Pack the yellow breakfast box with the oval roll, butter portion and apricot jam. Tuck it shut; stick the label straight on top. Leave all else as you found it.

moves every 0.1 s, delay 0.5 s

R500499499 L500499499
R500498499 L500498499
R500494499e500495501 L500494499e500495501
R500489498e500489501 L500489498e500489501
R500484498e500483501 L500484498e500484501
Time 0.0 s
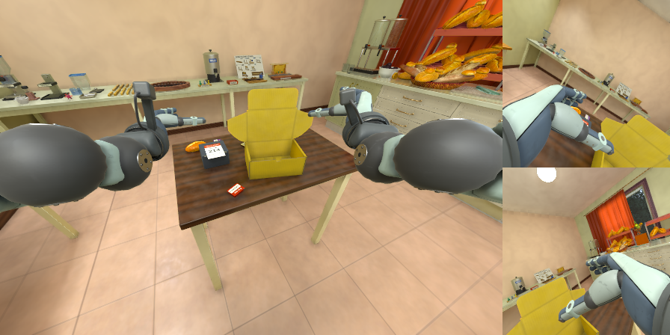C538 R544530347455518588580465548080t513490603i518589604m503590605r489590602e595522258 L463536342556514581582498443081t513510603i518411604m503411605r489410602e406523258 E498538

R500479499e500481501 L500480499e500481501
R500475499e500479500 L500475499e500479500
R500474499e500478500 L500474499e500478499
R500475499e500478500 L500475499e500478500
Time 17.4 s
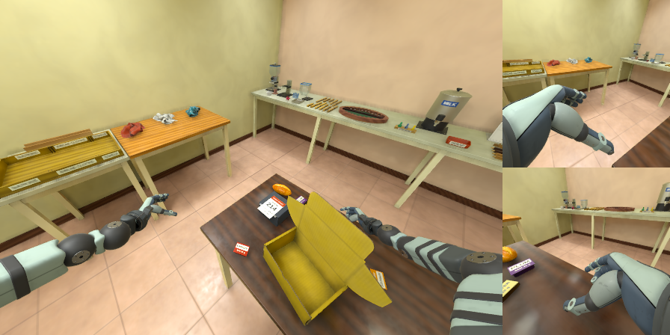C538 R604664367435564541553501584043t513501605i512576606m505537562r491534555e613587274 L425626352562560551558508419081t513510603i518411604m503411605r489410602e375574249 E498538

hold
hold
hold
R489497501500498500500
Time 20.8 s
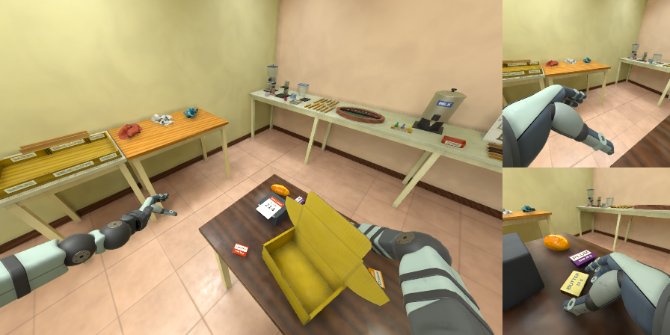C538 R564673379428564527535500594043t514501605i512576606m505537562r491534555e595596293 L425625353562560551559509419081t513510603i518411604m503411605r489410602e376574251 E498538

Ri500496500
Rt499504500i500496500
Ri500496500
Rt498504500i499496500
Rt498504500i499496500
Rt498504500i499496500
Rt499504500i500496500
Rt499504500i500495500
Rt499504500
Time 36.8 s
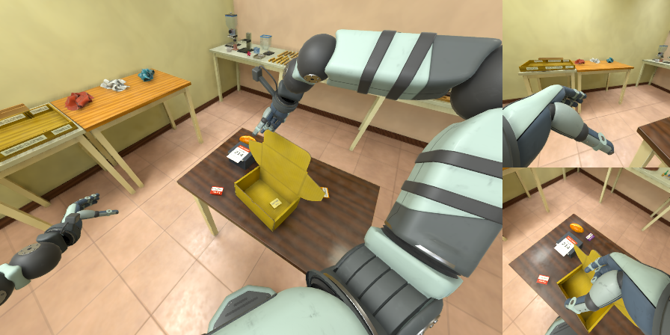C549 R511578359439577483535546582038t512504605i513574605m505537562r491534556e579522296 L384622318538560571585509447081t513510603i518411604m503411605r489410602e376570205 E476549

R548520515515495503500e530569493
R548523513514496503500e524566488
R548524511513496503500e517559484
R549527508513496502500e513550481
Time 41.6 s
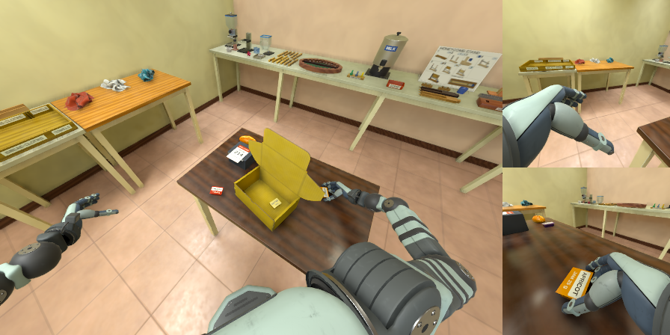C549 R588668359427567512517500599046t513499605i513579605m505537562r491534556e609613265 L384621318538560571585509447081t513510603i518411604m503411605r489410602e376570206 E476549

Rt500504500i500495500
Ri499495500
Rt499503500i499495500
Rt499504500i499495500
Ri500495500
Rt500503500i500497500r500500499
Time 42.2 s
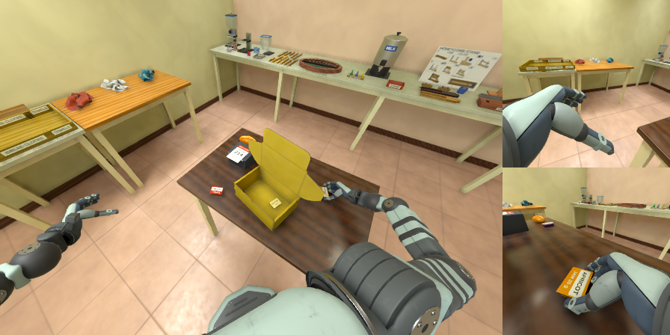C549 R588668359427567512517500599037t513504605i513572605m505537562r491534556e609613265 L384621318538560571585509447081t513510603i518411604m503411605r489410602e376570206 E476549

Rt501506500i501494500m500500498r500500497
Rt500505500m500500497
Rt500506499i500493499
Rt500506500i500493499m500500497r500500498
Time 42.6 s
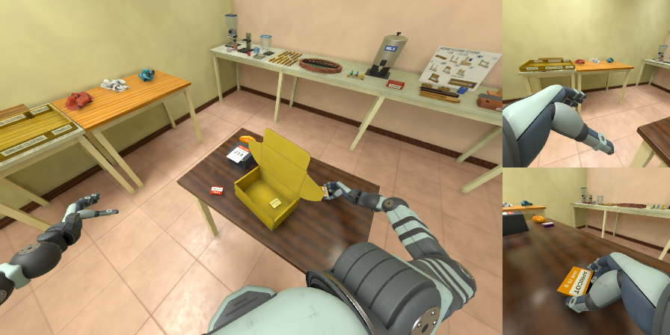C549 R588668359427567512517500599033t513507605i512568605m505537562r491534556e610613265 L384621318538560571585509447081t513510603i518411604m503411605r489410602e376570206 E476549

Rt500507500i500493499r500500498
R500498499m501500497r500500498
R502490499e499500497
R503479499m500500498r500501498
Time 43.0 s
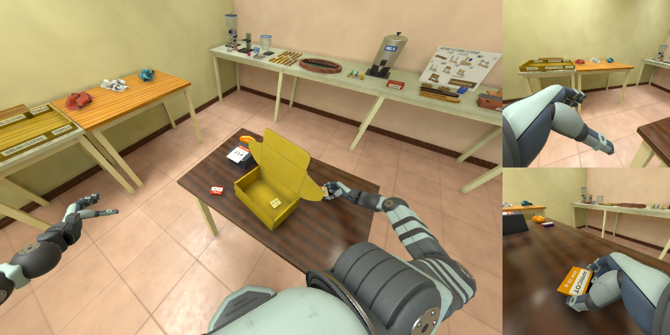C549 R588668359427567512517500599031t513508605i513568606m505537560r491534553e609613265 L384621318538560571585509447081t513510603i518411604m503411605r489410602e375570206 E476549

R504469499
R502465499499500499500
R493460500496499496500
R481458500493498492500
R470460499491497490500e507481512
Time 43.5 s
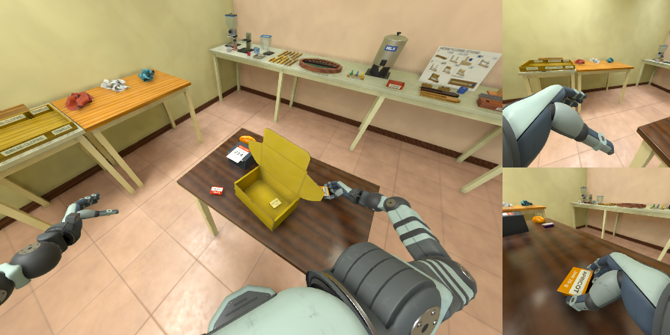C549 R588666359427567512517500599030t513509605i513567605m506537556r491534551e609613264 L384622318538560571585509447081t513510603i518411604m503411605r489410602e375570206 E476549

R464462498490497491500
R462465498490497492500
R463469498490497492500
R470476498492497493500
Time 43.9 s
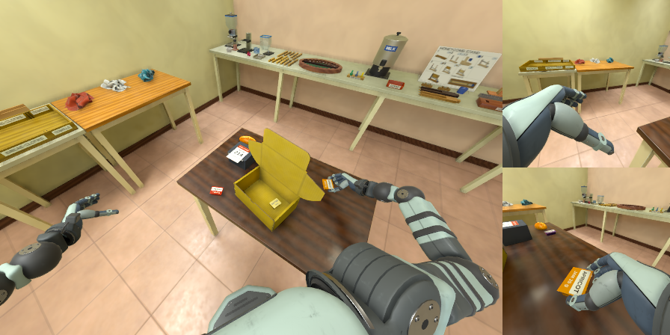C549 R587651359430570509516504599030t513509605i513567605m505537556r491535549e613607262 L383622318538560571585509447081t513510603i518411604m503411605r489410602e375570206 E476549

R479483498494498495500
R490491498496499498500
hold
hold
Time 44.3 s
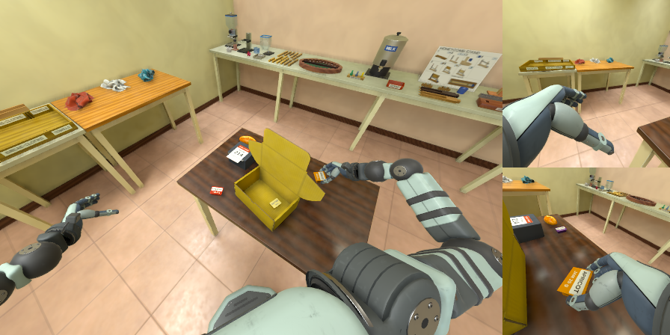C549 R571635358441581493513518598030t513509605i513567605m505537556r491535549e616595273 L384622318538560571585509447081t513510603i518411604m503411605r489410602e376570206 E476549

hold
R500499499
B501502496
B503506489
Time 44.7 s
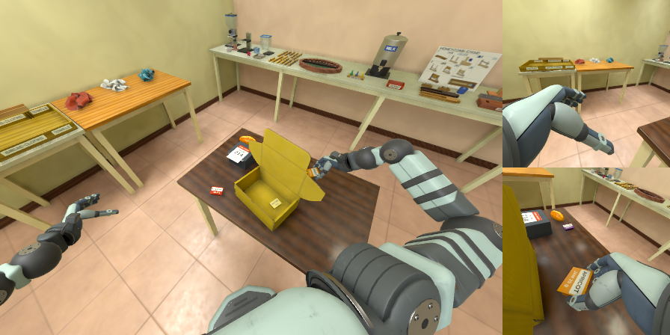C549 R565631357445583487512523597030t513509605i513567605m505537556r491535549e616589278 L384622318538560571585509447081t513510603i518411604m503411605r489410602e376570206 E476549

B505511480
B506515473
B508519465
B510523458
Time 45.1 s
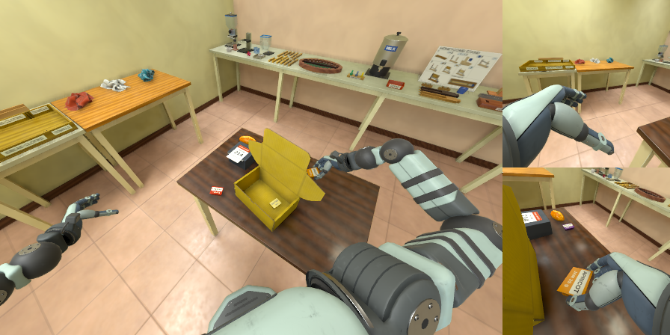C549 R565631357445583487512523597030t513509605i513567605m505537556r491535549e615589279 L383622318538560571585509447081t513510603i518411604m503411605r489410602e375570206 E476549

B513527451
B514531444
B516534438
B517536433
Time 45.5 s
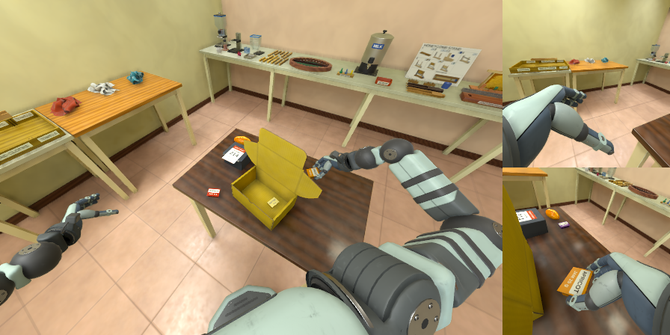C549 R565631357445582487512523596030t513509605i513567605m505537556r491535549e615589280 L383622318538560571585509447081t513510603i518411604m503411605r489410602e376570204 E476549

B519538429
B520540425
B521542422
B522543418
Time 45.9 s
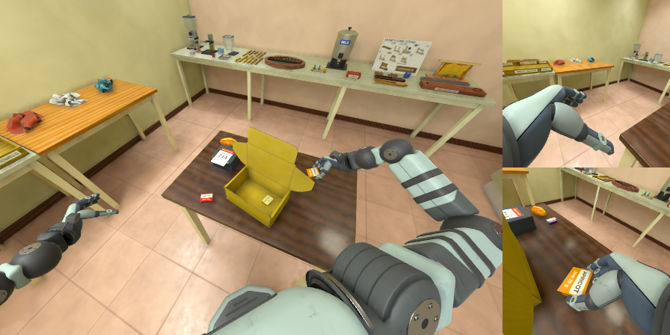C549 R565631357445582487512523597030t513509605i513567605m505537556r491535549e616589282 L383622318538560571585509447081t513510603i518411604m503411605r489410602e377570203 E476549

B522545416
B522545416
B522545416
B523545416
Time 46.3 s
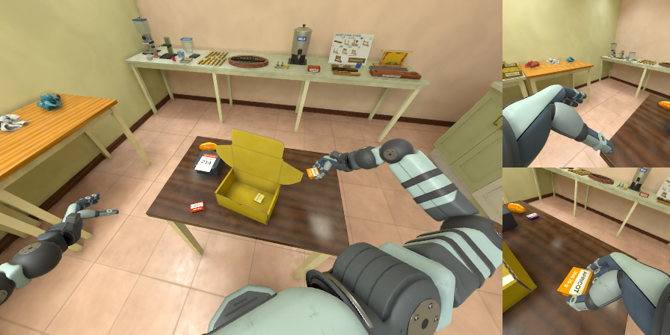C549 R565630357445582487512523597030t513509605i513567605m505537556r491535549e616589282 L383622318538560571585509447081t513510603i518411604m503411605r489410602e378570203 E476549

B523544417
B522543419
B520541423
B519540425
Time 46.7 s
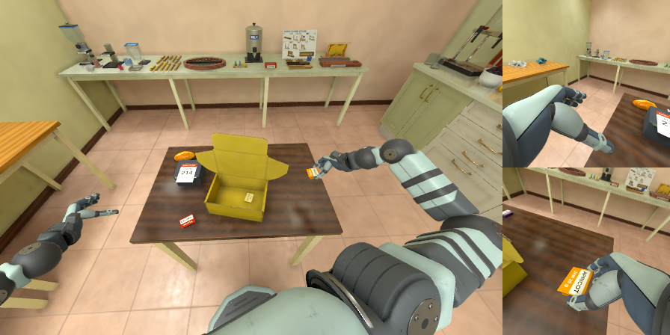C548 R565630357445583487512523597030t513509605i513567605m505537556r491535549e616589283 L384622318538560571585509447081t513510603i518411604m503411605r489410602e379570202 E476549

B518537430
B517535434
B515532441
B514529447
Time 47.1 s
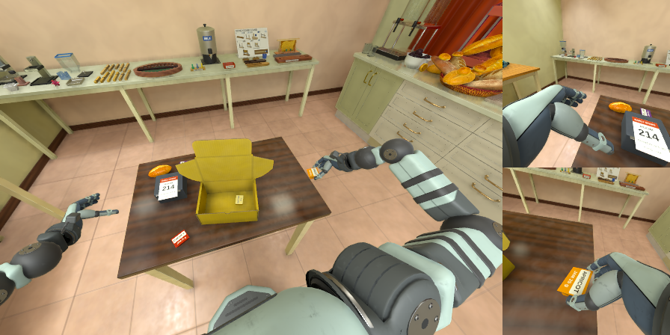C549 R565630357445583487512523597030t513509605i513567605m505537556r491535549e617589282 L384622318538560571585509447081t513510603i518411604m503411605r489410602e379570202 E476549

B512526453
B510521461
B507517468
B506513475
